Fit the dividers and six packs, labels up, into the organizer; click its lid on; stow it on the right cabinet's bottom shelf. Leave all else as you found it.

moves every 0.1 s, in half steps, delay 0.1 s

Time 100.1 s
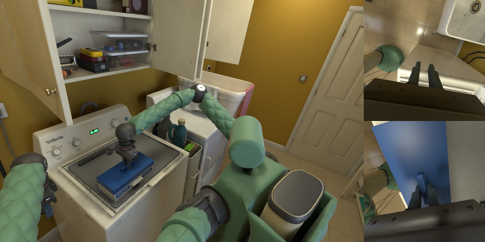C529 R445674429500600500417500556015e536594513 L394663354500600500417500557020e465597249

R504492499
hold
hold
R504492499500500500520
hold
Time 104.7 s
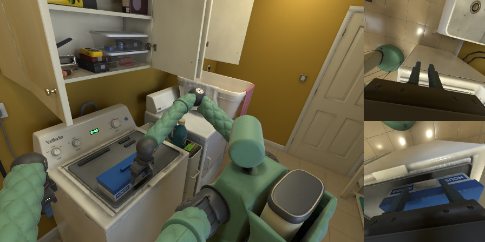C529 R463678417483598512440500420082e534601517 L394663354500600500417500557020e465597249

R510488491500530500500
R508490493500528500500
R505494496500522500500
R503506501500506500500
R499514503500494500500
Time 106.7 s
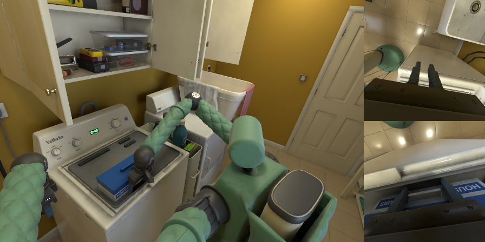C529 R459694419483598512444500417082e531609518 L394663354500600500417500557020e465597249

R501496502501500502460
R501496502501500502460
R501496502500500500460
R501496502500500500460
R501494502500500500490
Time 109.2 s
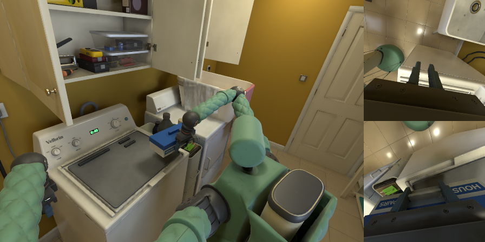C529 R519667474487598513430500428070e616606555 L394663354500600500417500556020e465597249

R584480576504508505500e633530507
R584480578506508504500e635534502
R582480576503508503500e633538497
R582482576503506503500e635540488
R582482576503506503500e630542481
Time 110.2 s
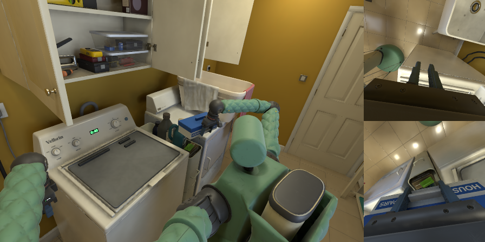C529 R557662510488598514423500437070e679625549 L394663354500600500417500556020e464597249

R515492514e523510493
Re508504498
hold
R499490498506500506500
hold
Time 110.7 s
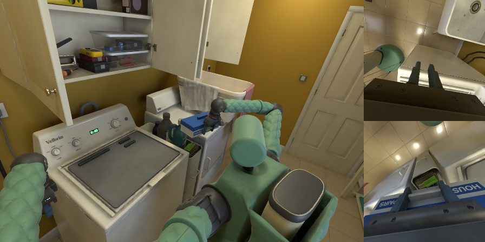C529 R559662512488598515422500437070e682626548 L394663354500600500418500557020e464597249

hold
R503492501504500505500
hold
E492496
R502492499506500504500 E471484
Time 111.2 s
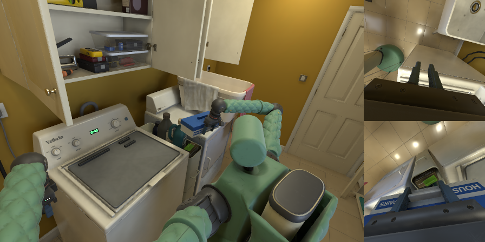C529 R559662512487598515422500437070e682627548 L394663354500600500417500557020e464597249

E439466
R504492499504500505500 E405447
E378433
R503492501 E365426
E366426
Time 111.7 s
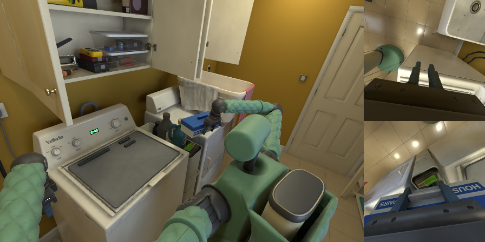C529 R559662512487598516422500437070e682627548 L394663354500600500417500557020e464597249

E382435
E411450
E447470
hold
hold
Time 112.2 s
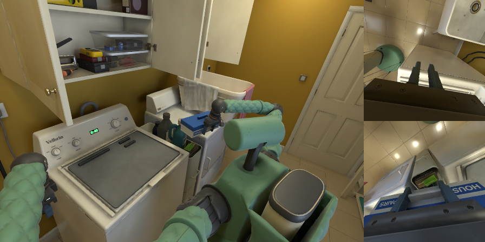C529 R559662512487598516422500437070e682627548 L394663354500600500417500557020e464597249

hold
hold
hold
hold
hold
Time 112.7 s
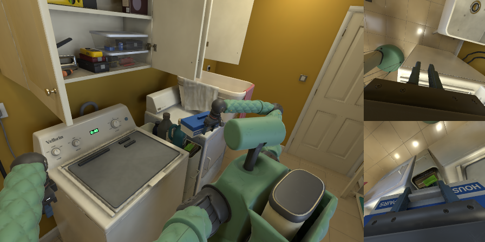C529 R559662512487598516422500437070e682627548 L394663354500600500417500557020e464597249

R502486501 L503492499
R502478501e496484501 L503484499e492490506
R503470499e496474501 L503474499e492478506
R503462499e497466501 L503466499e490470505
R504456499e497462501 L504460499e490466505
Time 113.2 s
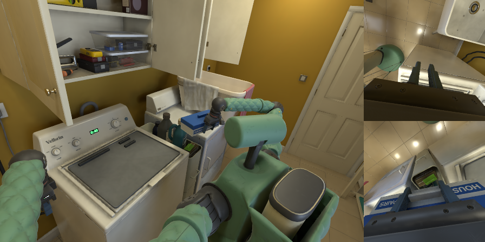C529 R559657512487598516422500437070e682622548 L394658354500600500417500557020e464593249

R504448501e498454499 L504452499e490458505
R502442501e498450499 L503446499e492454506
R502436501e496450501 L503442499e492456506
R503436499e496450501 L503442499e492456506
R503444499e497452501 L504448499e490458505
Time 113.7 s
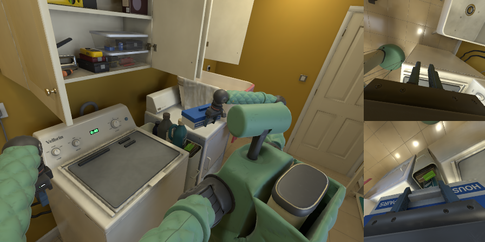C529 R559644512487598516422500437070e682610548 L394645354500600500417500557020e465580249

R503448499e497454501 L504452501e490456505
R504446501e497454501 L502450501e490456505
R504446501e497452501 L503450499e492456506
R504446499e497452501 L503450499e492456506
R503446499e497452501 L504450499e490456505
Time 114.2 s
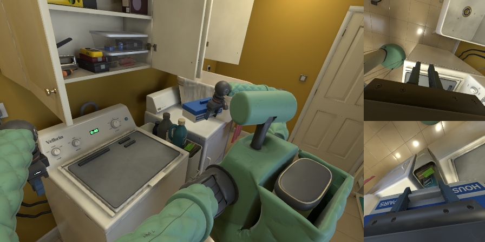C529 R559631512487598516422500437070e682597548 L394632354500600500417500557020e465568249

R503446499e497452501 L504452499e490456505
R502444501e497452501 L503452499e490456505
R504444501e497452501 L503450499e490456505
R504446499e497454501 L504450499e490456505
R504446499e497452501 L504450499e490456505
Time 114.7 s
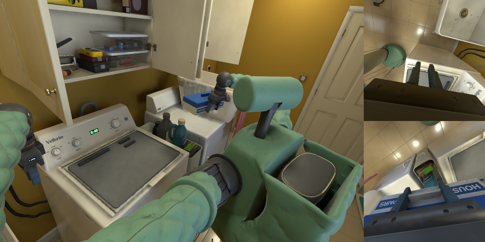C529 R559619512487598516422500437070e682585548 L394620354500600500417500557020e465555249

R503448499e497452501 L503452499e490456505
R502448501e497454501 L503452499e490458505
R502446501e496454501 L504450499e490458505
R504444501e497452501 L504450499e490456505
R504446499e497454501 L503452499e490456505
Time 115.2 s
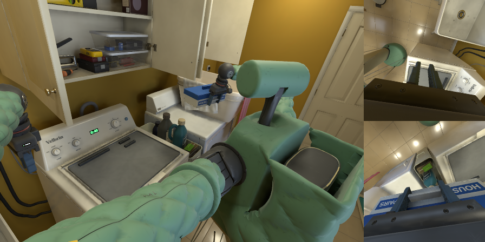C529 R559606512487598516422500437070e682572548 L394607354500600500417500557020e465543249

R504446499e497454501 L503450499e490456505
R504446499e496452501 L504450499e490456505
R503446499e497450501 L504450499e490456505
R503448499e496452501 L504452499e490458505
R504448501e497454501 L503454499e489458507
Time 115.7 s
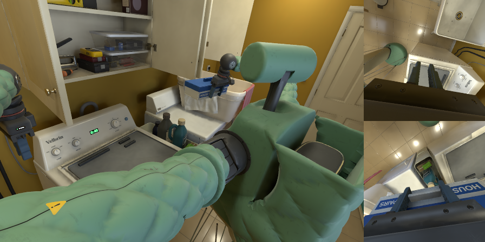C529 R559594512487598516422500437070e682560548 L394595354500600500417500557020e465530249

R504454501e497458501 L503460499e487458507
R504462501e497462501 L504468499e487464507
R504474499e497476501 L504478499e489478507
R504480499e498490499 L504484499
Re496496501
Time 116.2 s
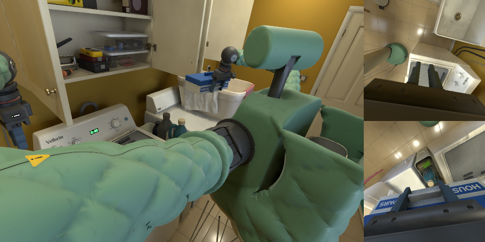C529 R559587512487598516422500437070e682552548 L394588354500600500417500557020e465522249

hold
hold
hold
hold
B499497502
B498491505
